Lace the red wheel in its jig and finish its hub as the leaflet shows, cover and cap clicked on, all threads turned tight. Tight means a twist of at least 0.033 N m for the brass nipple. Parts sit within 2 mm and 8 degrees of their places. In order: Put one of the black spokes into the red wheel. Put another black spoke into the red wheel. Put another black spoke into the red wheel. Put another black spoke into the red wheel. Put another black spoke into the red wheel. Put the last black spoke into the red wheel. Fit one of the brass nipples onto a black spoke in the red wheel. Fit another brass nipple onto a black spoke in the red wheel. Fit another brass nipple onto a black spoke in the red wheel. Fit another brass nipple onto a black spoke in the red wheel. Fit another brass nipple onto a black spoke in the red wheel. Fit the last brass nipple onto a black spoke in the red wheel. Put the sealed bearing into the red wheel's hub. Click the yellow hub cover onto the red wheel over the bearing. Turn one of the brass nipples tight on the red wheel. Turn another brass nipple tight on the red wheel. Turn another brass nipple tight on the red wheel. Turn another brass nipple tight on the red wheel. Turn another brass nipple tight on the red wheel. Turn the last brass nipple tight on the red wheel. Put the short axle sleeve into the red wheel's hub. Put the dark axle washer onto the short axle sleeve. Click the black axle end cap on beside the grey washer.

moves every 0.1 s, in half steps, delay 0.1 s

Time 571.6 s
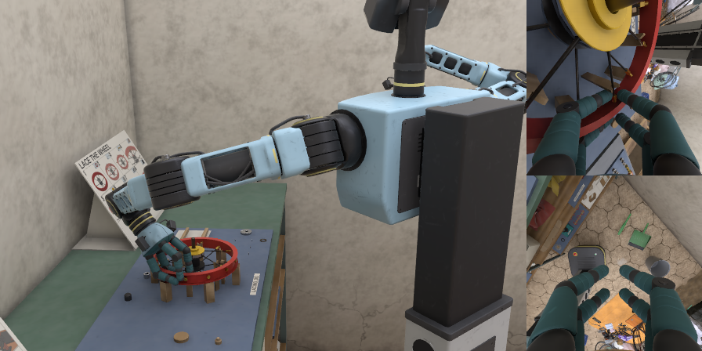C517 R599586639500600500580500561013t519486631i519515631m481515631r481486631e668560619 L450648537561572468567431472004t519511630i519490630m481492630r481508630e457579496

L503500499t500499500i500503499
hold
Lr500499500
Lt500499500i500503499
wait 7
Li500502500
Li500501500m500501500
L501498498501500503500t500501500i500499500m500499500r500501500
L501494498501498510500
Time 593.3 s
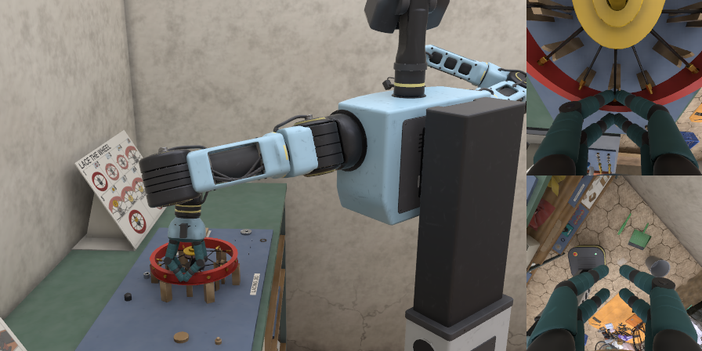C517 R599586640500600500580500561013t519486631i519515631m481515631r481486631e667560619 L453648536488596476599511497000t519508629i519493630m481495629r481506629e460571476

L515504498509476576500e492518532
L514506500511476577500e488530549
L514506500511478573500e488536561
L512506500509482562500e491540560
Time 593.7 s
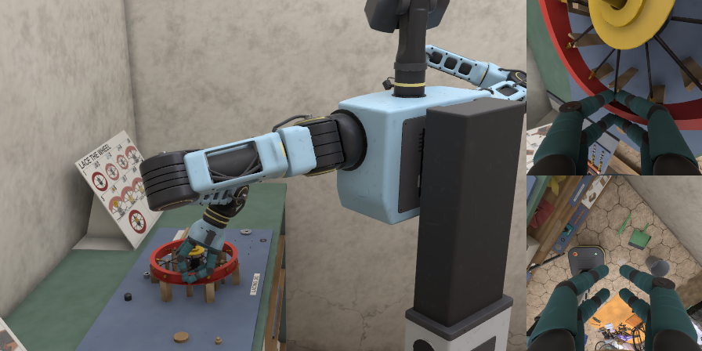C517 R599586640500600500580500561013t519486631i519515631m481515631r481486631e667560619 L454648536446581477580558514000t519508629i519493630m481495629r481506629e458575483

L509504501507488546500
L507504500504492528500
L504500498502498508500
L499500497497504486500
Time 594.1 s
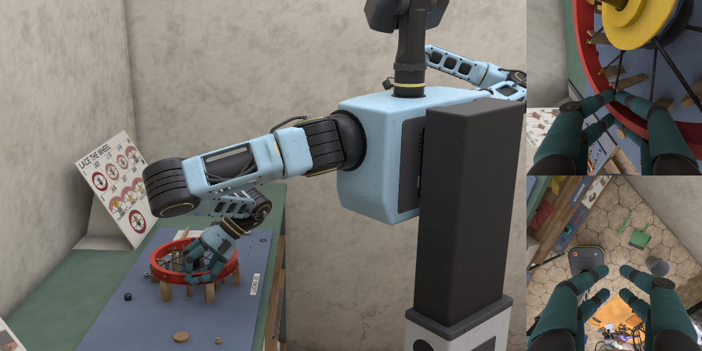C517 R599586639500600500580500561013t519486631i519515631m481515631r481486631e667560619 L455648536432570476567572521000t519508630i519493630m481495629r481506629e458579489

L497496498493510470500
L495494497492512460500t500487494m500519489
L495494497494512461500t500493497i500515492m500512494r500488494
L497496498495508474500t500496499i500510495m500507497r500493497
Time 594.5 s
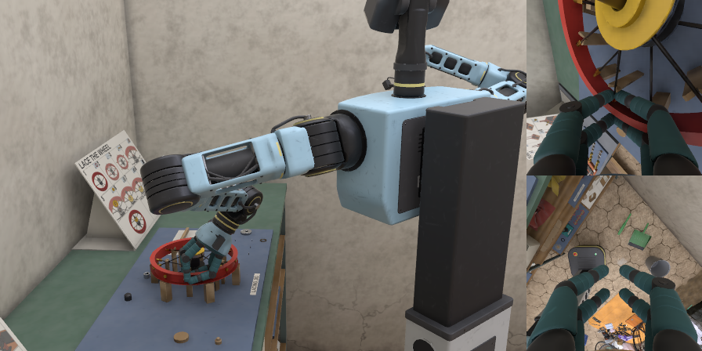C517 R599586639500600500580500561013t519486631i519515631m481515631r481486631e667560619 L455648536446581477581558514000t519508630i519493630m481495629r481506629e458575483

L499498497498504487500
L501498498r500493497
Lm500508496
Lt500493497i500513494m500510495r500490495
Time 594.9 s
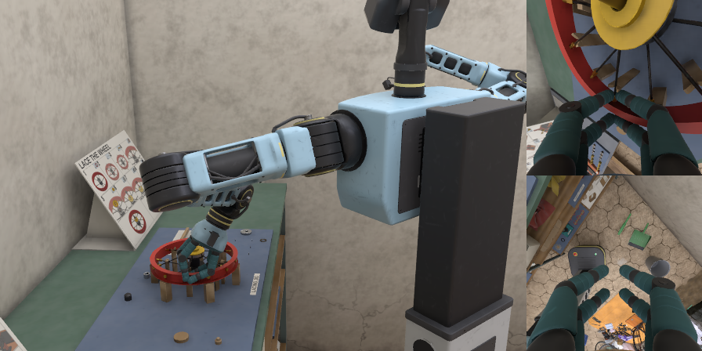C517 R599586640500600500580500561013t519486631i519515631m481515631r481486631e667560619 L454648536450584477584553512000t519509630i519492630m481495630r481506629e459574481

Lt500495498i500509496m500507497r500493497
Lt500498499i500504498m500503499r500497499
Lt500501500i500499500m500499500r500501500
Lt500503500i500497500m500497500r500503500
Lr500502500
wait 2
L500496500498502492500
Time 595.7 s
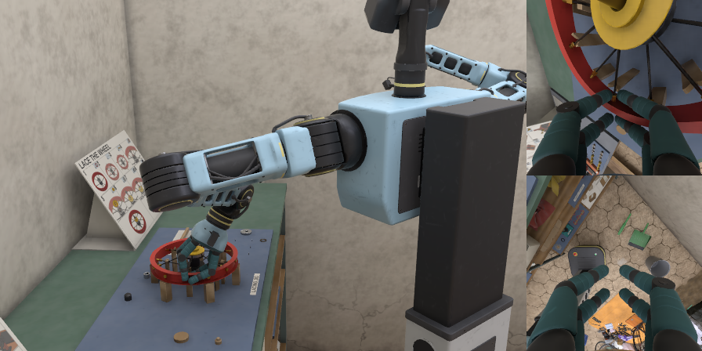C517 R599586640500600500580500561013t519486631i519515631m481515631r481486631e667560619 L455648536450584477584553512006t519511630i519490630m481492630r481509630e459574481

L501490503497506479500t500501500i500498500m500499500r500502500
L494486501493514454500m500497500
L487484502493524425500t500502501i500498501m500496501r500503501
L477488500491532400500i500498501m500496501r500503501
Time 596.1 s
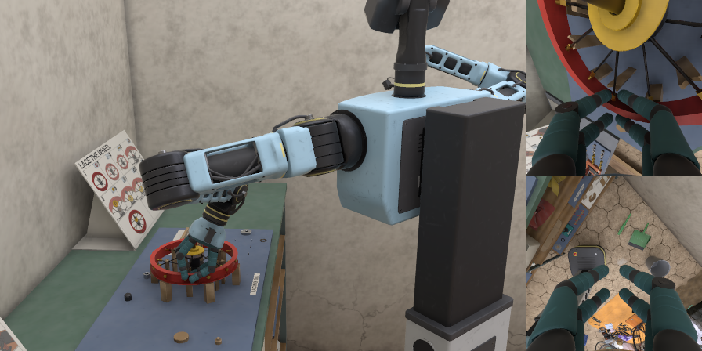C517 R599586640500600500580500561013t519486631i519515631m481515631r481486631e667560619 L455647537459588477590543508008t519512630i519488630m481491630r481510630e459573480

L471492501493536385500t500500501i500499501m500498501
L471500505497536380500
L474506507501536381500
L482512506504530399500
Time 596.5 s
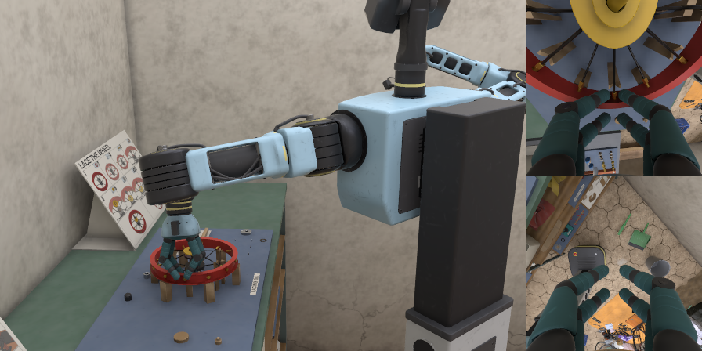C517 R599586639500600500580500561013t519486631i519515631m481515631r481486631e667560619 L452646536514595473598482488010t519513632i519487631m481487631r481512631e459571480

L490514501505524420500
L498512496505516447500
L501508494502510466500t500498499i500503500m500502500r500499500
Lt500496499i500504499m500504499r500497499
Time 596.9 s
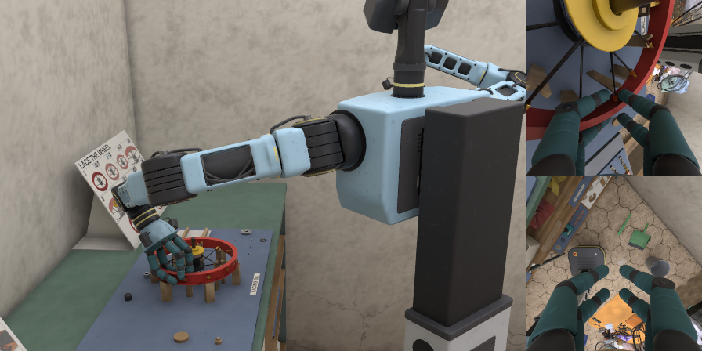C517 R599586640500600500580500561013t519486631i519515631m481515631r481486631e668560619 L450648537558575468571435473009t519513632i519487631m481487631r481513631e457578495

Lt500496498i500505498m500505498r500496498
Lr500496499
Lt500498499m500503499
hold
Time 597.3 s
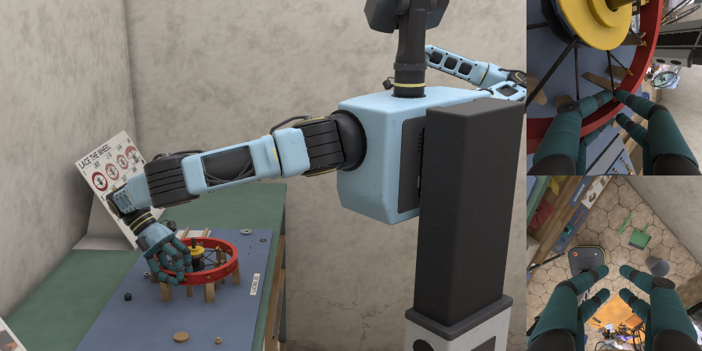C517 R599586639500600500580500561013t519486631i519515631m481515631r481486631e668560619 L450648537560573467567431472002t519509630i519491630m481492629r481509629e457579496

hold
Lt500497499i500504499m500503499r500497499
Lt500494498i500508497m500506497r500494497
L502500497499498502500i500509497m500507497r500493497
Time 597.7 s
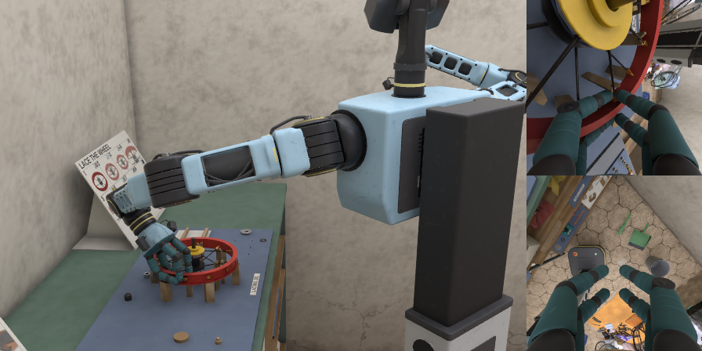C517 R599586640500600500580500561013t519486631i519515631m481515631r481486631e668560619 L450648537560573467567432472002t519509630i519491630m481493629r481508629e457579496

L502498497499496513500t500494498i500509496
L505496496499492528500
L508494495500486549500
L510492495500480564500t500492496i500510495m500508496r500491496
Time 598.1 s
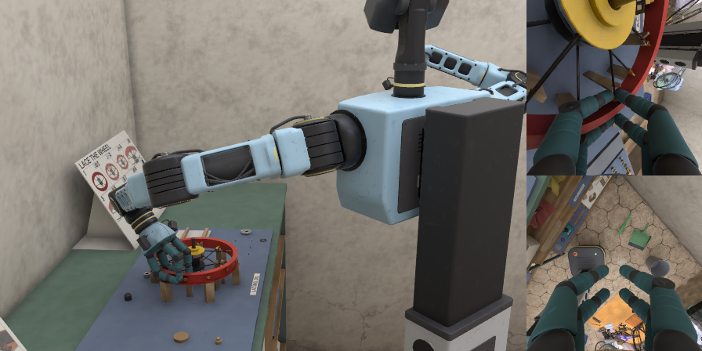C517 R599586640500600500580500561013t519486631i519515631m481515631r481486631e668560619 L450648537553578468575439474000t519508630i519492630m481494629r481507629e457576491

L514492497502476572500t500490496i500513494m500511495r500489495
L514494497503476575500t500489495i500515493m500513494r500487494
L517494496505476576500t500488494i500517491m500515492r500485492
L517496496505476576500t500487493i500520489m500517490r500483490
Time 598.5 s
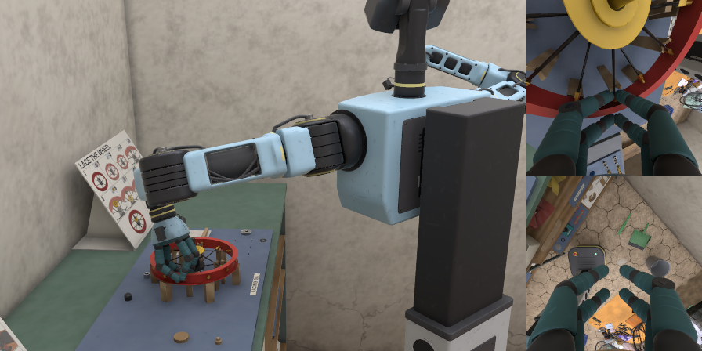C517 R600586639500600500580500561013t519486631i519515631m481515631r481486631e667560619 L451648536524593473594471484000t519508630i519492630m481495629r481506629e458572481

L518498497505474576500t500486493i500521488m500518489r500482489
L517502499506474577500
L515504498507476575500
L515504498509476576500e492516532
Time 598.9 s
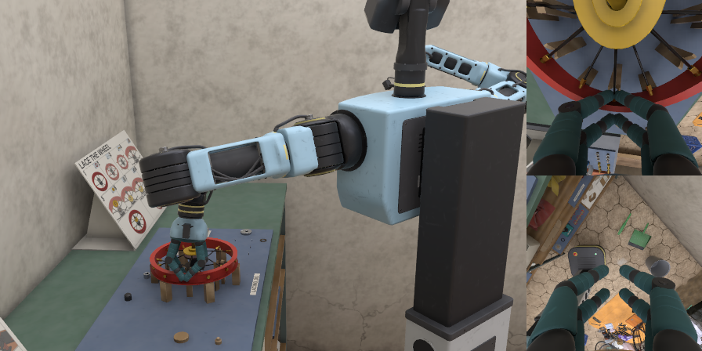C517 R600586640500600500580500561013t519486631i519515631m481515631r481486631e667560619 L453648536479595477598522500000t519507629i519492630m481495628r481506628e460572477

L514506500509476576500
L513506501510478575500
L512506500510482563500
L509506501508486547500
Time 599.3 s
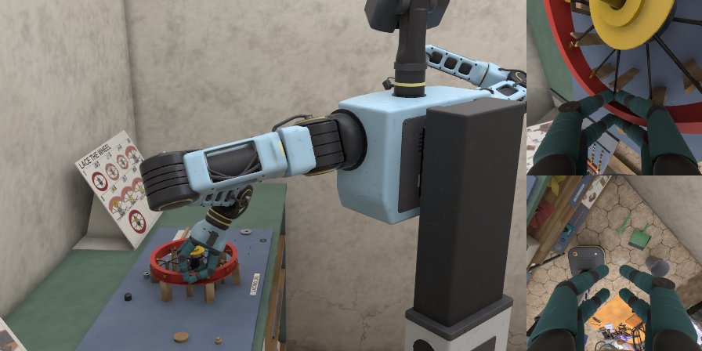C517 R599586640500600500580500561013t519486631i519515631m481515631r481486631e667560619 L454648536447581476581557513000t519507629i519492630m481495628r481506628e458575483

L507504500505492529500
L503500499503498511500t500489495i500518491m500514492r500485492
L499498497497504489500t500490496i500515493m500512494r500488494
L497496498495508471500t500489494i500517491m500514492r500485492
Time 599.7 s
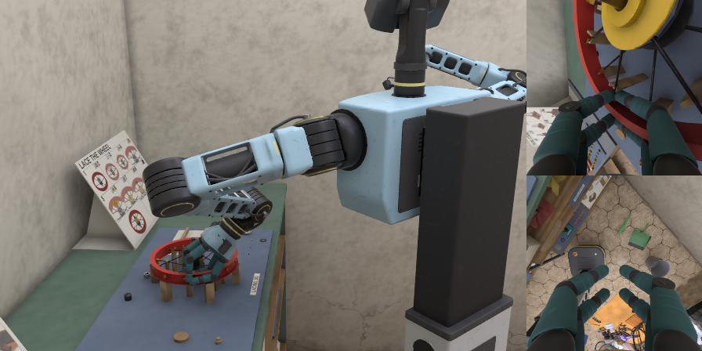C517 R599586639500600500580500561013t519486631i519515631m481515631r481486631e667560619 L455648536432570476567572521000t519507630i519492630m481495628r481506628e458579489

L495494497492512460500t500490495i500515492m500512493r500487493
L495494497494512461500t500492496i500513493m500510495r500490495
L497496498496508472500t500494497i500511495m500508496r500492496
Lt500492496i500514493m500510495r500490495
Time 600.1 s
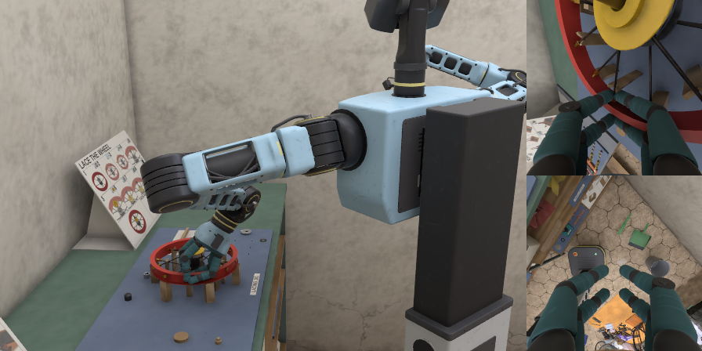C517 R599586639500600500580500561013t519486631i519515631m481515631r481486631e668560619 L455648536447582477582556513000t518507630i519492630m481495629r481506629e459574482

Lt500495498i500509496m500505497r500494497
hold
hold
Lt500496498i500506497m500504498r500496498
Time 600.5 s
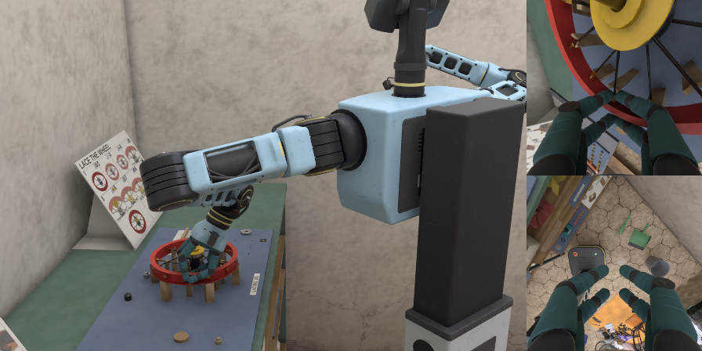C517 R599586640500600500580500561013t519486631i519515631m481515631r481486631e667560619 L455648536450584477584553512000t518508630i519492630m481494629r481506629e459574482

Lt500499500i500502500m500501500r500499500
L501498498499502497500t500501500i500499500m500499500r500501500
L500492500498504487500t500501500i500499500m500499500r500501500
L499488502496510472500
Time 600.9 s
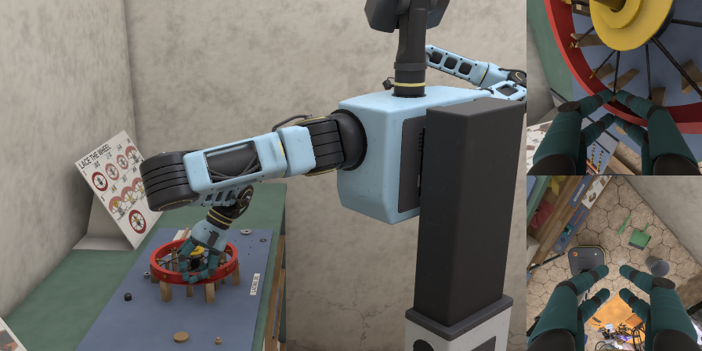C517 R599586640500600500580500561013t519486631i519515631m481515631r481486631e667560619 L455648536451584477585552511003t518509630i519490631m481493629r481507629e459574482

L492486502494518442500t500502500i500498500m500498500r500501500
L484486499491526417500r500501500
L477488500491532393500
L470494503496536382500i500500501m500499501r500501501
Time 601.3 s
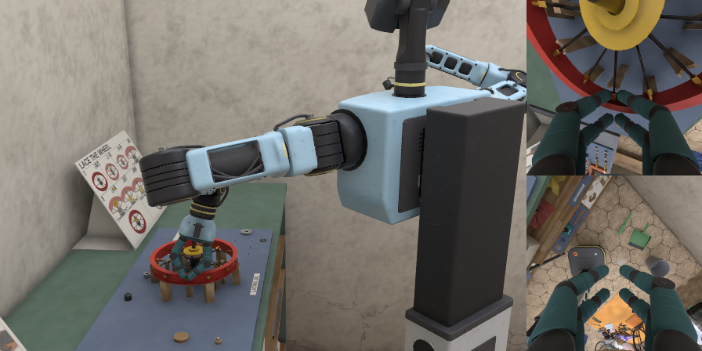C517 R600586639500600500580500561013t519486631i519515631m481515631r481486631e668560619 L454646536481595475598520499006t518511630i519489630m481491629r481509629e460571478

L471502505499536380500t500501500m500498501r500503501
L475508506502534386500t500501501i500499501m500497502
L486512503504528406500i500499500r500503501
L494512501504520429500m500498501r500502501
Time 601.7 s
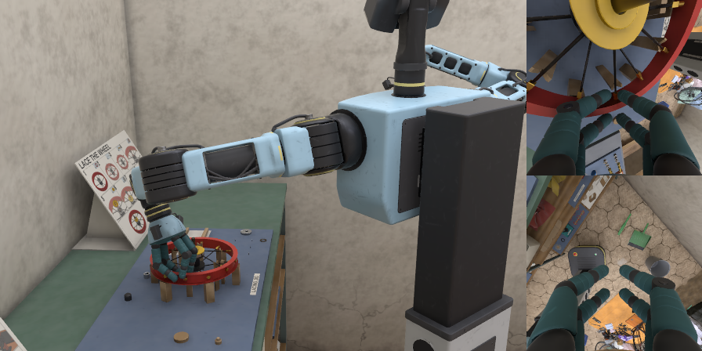C517 R599586640500600500580500561013t519486631i519515631m481515631r481486631e668560619 L450647537541586470586453480008t518512631i519488631m481489630r481511630e458573485

L499512497504514455500
L501508494501508475500t500499500i500501500m500501500
Lt500496498i500506498m500505498r500496498
hold
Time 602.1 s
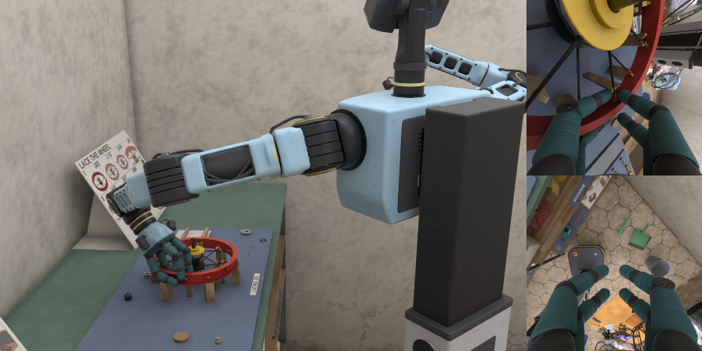C517 R599586639500600500580500561013t519486631i519515631m481515631r481486631e668560619 L450648537560573468568432472006t519512631i519489631m481488631r481512631e457578496

Lt500497499r500496499
L499500497500500500500
Lm500501500
L502500497
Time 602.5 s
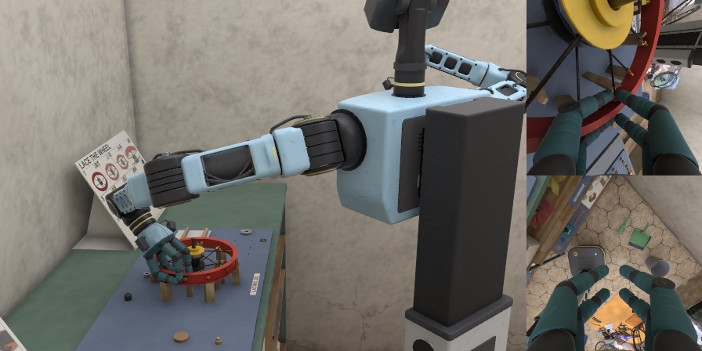C517 R599586640500600500580500561013t519486631i519515631m481515631r481486631e668560619 L450648537561573468567431472002t519510630i519492630m481493629r481508629e457578497

hold
Lm500501500
hold
Lt500495498i500507497m500506498r500494498
Lt500491496i500514494m500512495r500488495
Lt500487494i500519490m500516491r500483491
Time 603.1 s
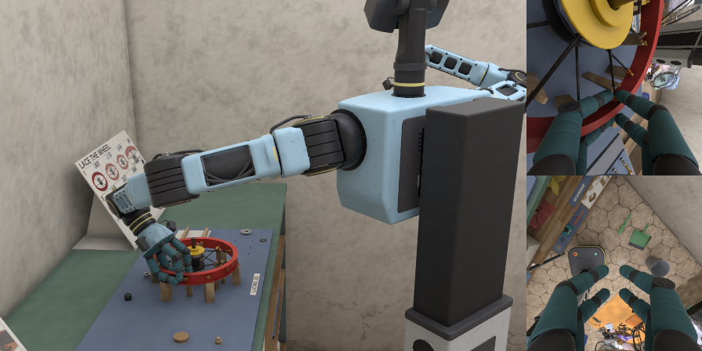C517 R599586640500600500580500561013t519486631i519515631m481515631r481486631e668560619 L450649537561573468567431472001t519509630i519492630m481494629r481507629e457578496

L501500498t500493497i500511495m500508496r500491496
L501498498500498507500t500495498i500508496m500506497r500494497
L504496498499494521500
L507494497499488539500
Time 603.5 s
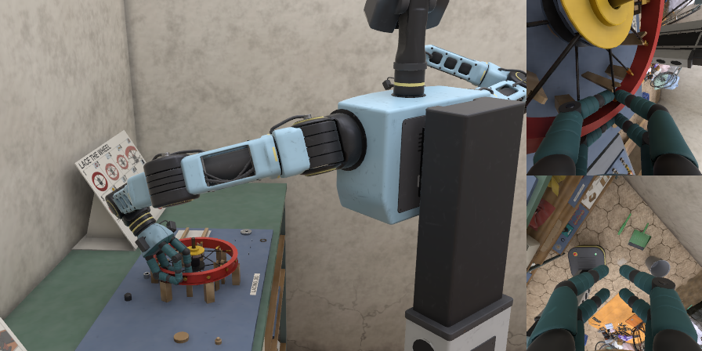C517 R599586640500600500580500561013t519486631i519515631m481515631r481486631e668560619 L450649537560573468568432473000t519508630i519492630m481495629r481506629e457578496

L511492497500484557500t500493497i500509496r500492496
L514492497502480569500t500494498i500508497r500494497
L517492496501476574500t500492497i500511496m500508496r500491496
L517494496503474575500t500493497i500509496r500493496
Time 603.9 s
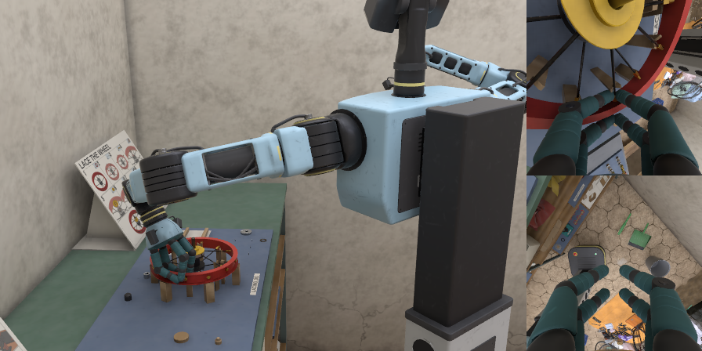C517 R599586639500600500580500561013t519486631i519515631m481515631r481486631e668560619 L451648536534590472590460481000t519508630i519492630m481495629r481507629e458572482

L517496496503474575500t500492496i500512494m500510495r500490495
L515498498505476576500t500491496i500515493m500512494r500488494
L515500498505476576500t500489495i500518491m500514492r500485492
L517502499507476575500t500488494i500520489m500516491r500483491
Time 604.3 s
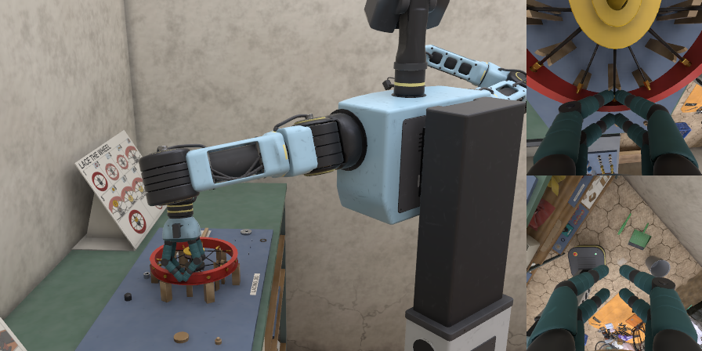C517 R599586640500600500580500561013t519486631i519515631m481515631r481486631e667560619 L452647536499597476600499493000t519508630i519492630m481495629r481506629e460570477

L517504499507476575500t500486493i500522488m500518489r500481489e492512524
L516504501509476576500
L514506500511476577500
L513506501512480568500t500487493
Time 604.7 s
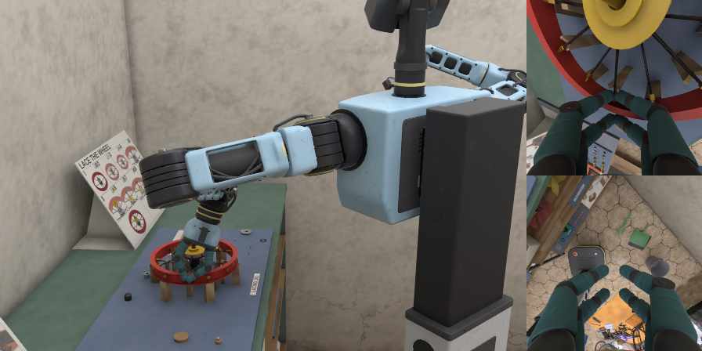C517 R599586639500600500580500561013t519486631i519515631m481515631r481486631e667560619 L454648536460589477590543508000t519507629i519493630m481495628r481506629e459572479

L511506502509484557500
L507504500505488538500
L504502500502494520500
L501500498498500499500
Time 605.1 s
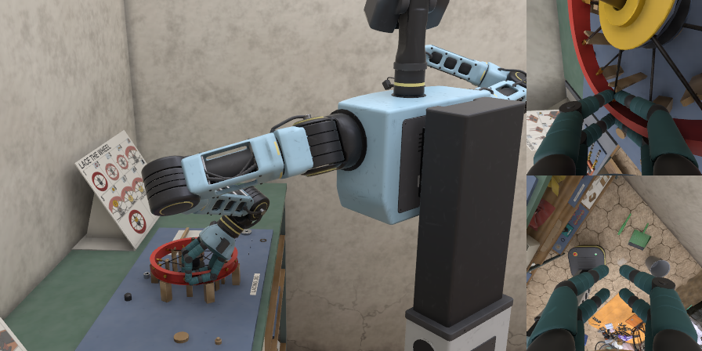C517 R599586639500600500580500561013t519486631i519515631m481515631r481486631e667560619 L455649536434571476568570520000t518507629i519493630m481495628r481506629e458579488

L498498496497506479500
L495496497493510465500
L495494497493512458500t500490495i500519490m500515492r500485492
L497494498495510466500t500488494i500521488m500517490r500483490
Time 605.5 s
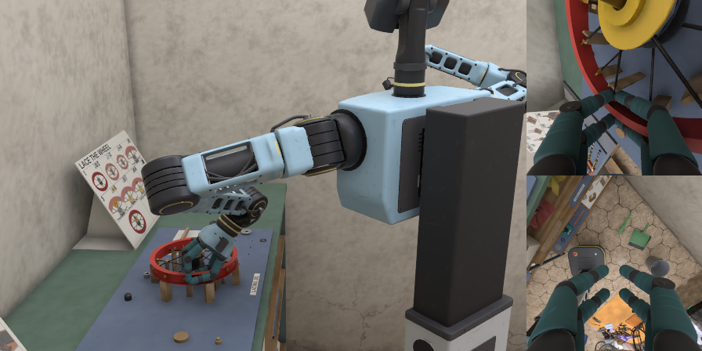C517 R599586640500600500580500561013t519486631i519515631m481515631r481486631e667560619 L455648536439576476574565517000t518507629i519493630m481495628r481506629e458577486

L498496499497506479500t500487494i500522487m500518490r500481490
Lt500492497i500515492m500511494r500488494
Lt500496499i500509496m500505498r500494498
hold
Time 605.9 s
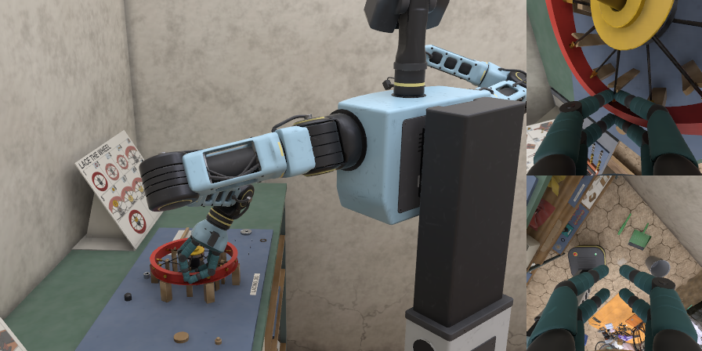C517 R599586639500600500580500561013t519486631i519515631m481515631r481486631e668560619 L455648536450584477584553512000t518507630i519492630m481495629r481506629e459574482

Lt500494497i500512494m500508496r500492496
Lt500495498i500510496m500507497r500493497
Lt500498499i500503499m500502499r500498499
Lt500502500i500499500m500499500r500501500
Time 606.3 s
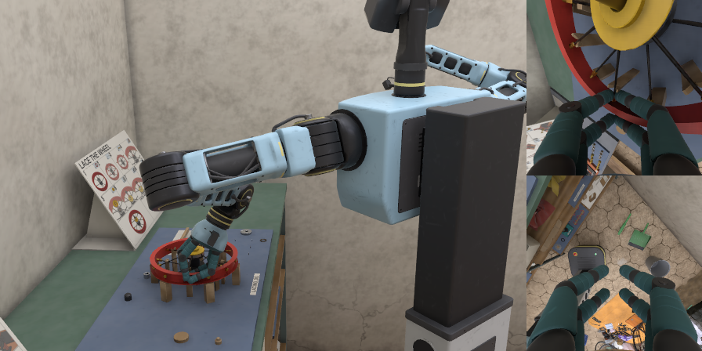C517 R599586639500600500580500561013t519486631i519515631m481515631r481486631e667560619 L455648536450584477584553512000t518508630i519492630m481495629r481506629e459574482

Lt500502500i500498500m500498500r500502500
Lt500502500
hold
L501498498501502498500
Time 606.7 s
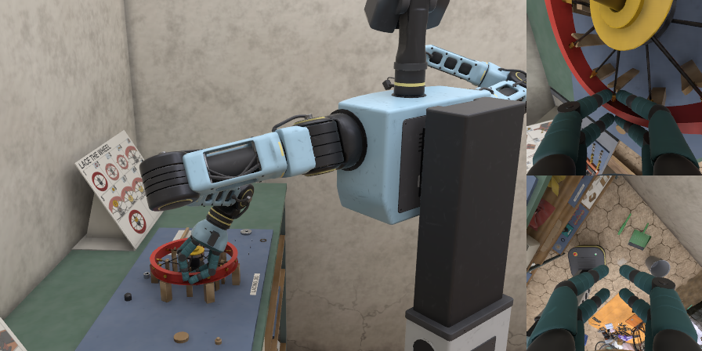C517 R599586640500600500580500561013t519486631i519515631m481515631r481486631e667560619 L455648536450584477584553512004t518510630i519490631m481493629r481508630e459574482

L500492500498504487500
L499488502497510470500t500501500i500499500m500498500r500502500
L492486502494518442500i500498500
L483486501492526415500t500502501i500497500m500496501r500503501
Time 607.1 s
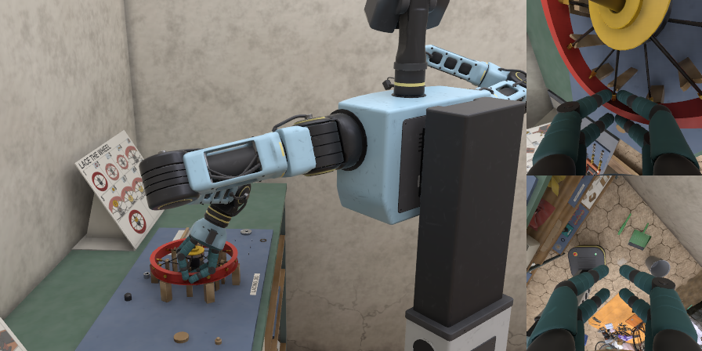C517 R599586640500600500580500561013t519486631i519515631m481515631r481486631e667560619 L455647537456587477588547509005t518511630i519489631m481492629r481509630e459573481

L474488500491532393500m500496501r500503501
L470494503496536382500i500501500m500498502r500501501
L472502506499536380500i500500501m500498501r500502501
L477510507502534386500
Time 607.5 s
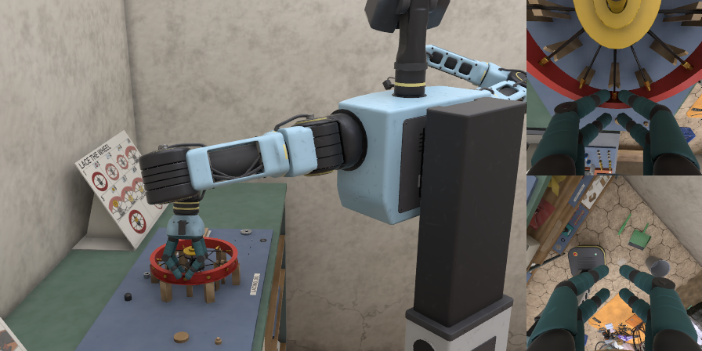C517 R600586639500600500580500561013t519486631i519515631m481515631r481486631e668560619 L452646536504596473599493491009t518513631i519487631m481489630r481512630e459570479

L486512503504528406500i500499500
L494512499506520430500
L499510494504512455500
L501508494501508475500i500501500r500499500
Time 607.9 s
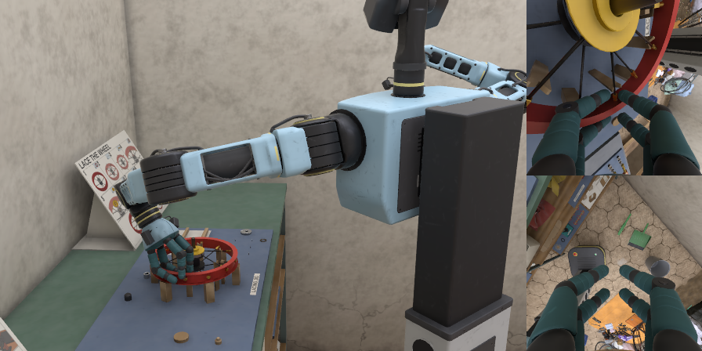C517 R599586640500600500580500561013t519486631i519515631m481515631r481486631e668560619 L450648537556577469573437475010t518513631i519487631m481488631r481513631e457577494

L503504495500504488500t500497499i500506498m500504499r500495498
hold
Lm500504499
Lt500498499m500503499
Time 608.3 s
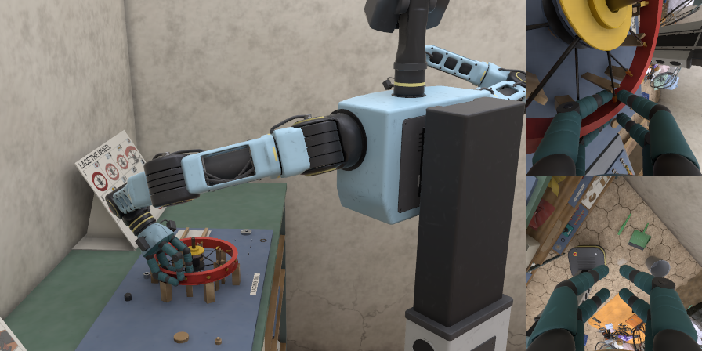C517 R600586640500600500580500561013t519486631i519515631m481515631r481486631e668560619 L450648537561572468567431472004t518511630i519490630m481490630r481510630e457578497

hold
Lr500499500
Lt500499500
Li500503499
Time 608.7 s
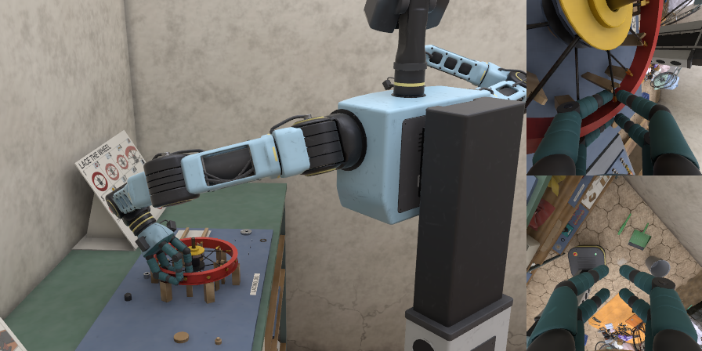C517 R599586640500600500580500561013t519486631i519515631m481515631r481486631e668560619 L450648537561573468567431472003t518510630i519490630m481492629r481508629e457578496

hold
hold
hold
hold
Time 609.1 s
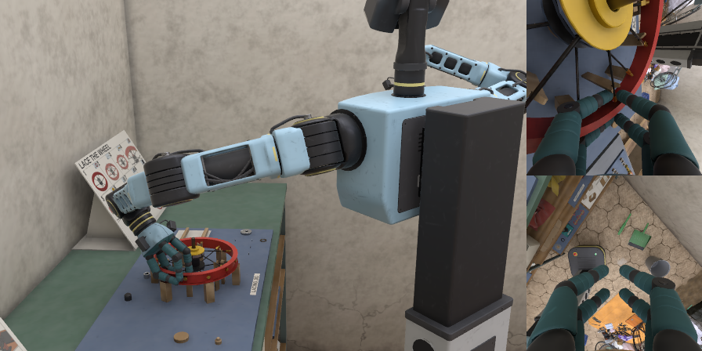C517 R599586640500600500580500561013t519486631i519515631m481515631r481486631e668560619 L450648537561573468567431473003t518510630i519491630m481492629r481508629e457578496

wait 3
Li500501500
Lt500501500i500501500
L501498498500500504500i500499500m500499500r500501500
L499492502499498513500
L501488503499492532500t500502500i500498500m500498500r500502500
L506482501500486554500m500498500r500502500
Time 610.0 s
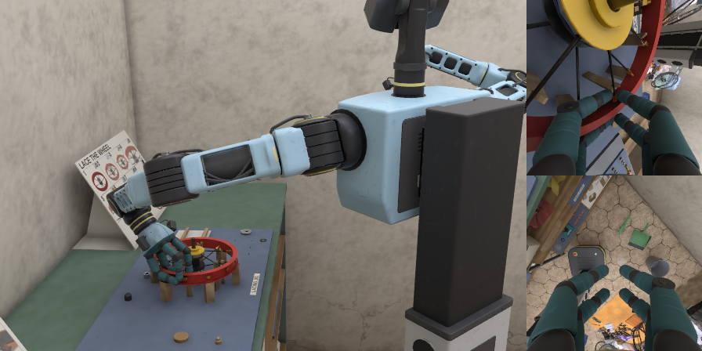C517 R599586640500600500580500561013t519486631i519515631m481515631r481486631e668560619 L450648537559574467569433473005t518511630i519490630m481492629r481508629e457578496

L514482497501478574500i500498500m500497500r500503500
L520484498503474586500t500501500i500498500m500497501r500503501
L524490496503472589500t500499500i500503499m500501500r500500501
L525498497505472588500t500498500i500504499m500503500r500497500
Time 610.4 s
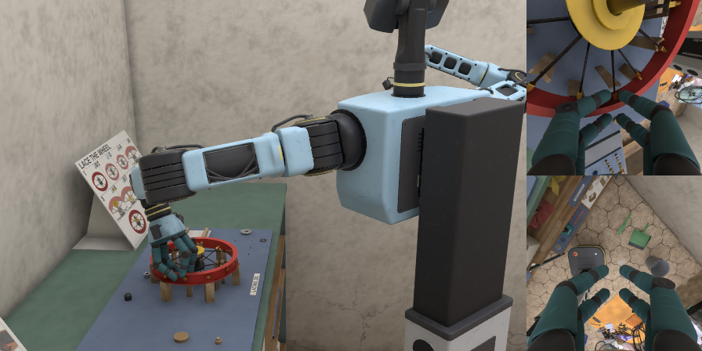C517 R599586639500600500580500561013t519486631i519515631m481515631r481486631e668560619 L451646537529592472592465482009t518513630i519488630m481489630r481511629e458572483

L523504498506474577500t500500501i500501500m500500501r500500501
L515508498506480563500i500498501m500497501r500502501
L509508496506486544500
L506506494504490528500
